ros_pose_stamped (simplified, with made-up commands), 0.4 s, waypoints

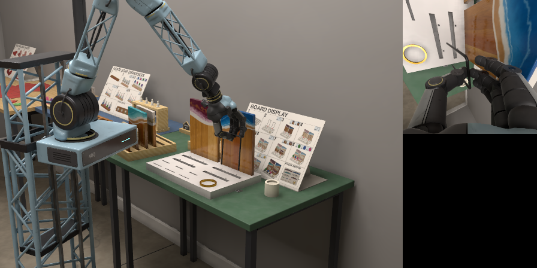R 535 364 217, 21 43 -88, 37 79 48, 0, tips 0 -13 176, 30 19 178, 0 6 175, -30 19 178. Base. Camera 1344 -1417 812, -45 84 -29, 88 47 0
pose: {position: {x: 0.5347, y: 0.3644, z: 0.2175}, orientation: {x: 0.211, y: 0.945, z: 0.242, w: 0.056}}
gripper: {position: 0.0000}
thumb: {thumb_x: 0.0000, thumb_y: -0.0130, thumb_z: 0.1756}
index: {index_x: 0.0303, index_y: 0.0187, index_z: 0.1780}
middle: {middle_x: 0.0000, middle_y: 0.0062, middle_z: 0.1748}
ring: {ring_x: -0.0303, ring_y: 0.0189, ring_z: 0.1780}
base: {forward: 0.0000, left: 0.0000, turn_left: 0.000}

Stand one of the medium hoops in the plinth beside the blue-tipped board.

pose: {position: {x: 0.4991, y: 0.3830, z: 0.1987}, orientation: {x: 0.231, y: 0.941, z: 0.241, w: 0.060}}
thumb: {thumb_x: 0.0000, thumb_y: -0.0108, thumb_z: 0.1748}
index: {index_x: 0.0303, index_y: 0.0187, index_z: 0.1783}
middle: {middle_x: 0.0000, middle_y: 0.0044, middle_z: 0.1737}
ring: {ring_x: -0.0303, ring_y: 0.0190, ring_z: 0.1783}
base: {forward: 0.0001, left: 0.0000, turn_left: 0.000}
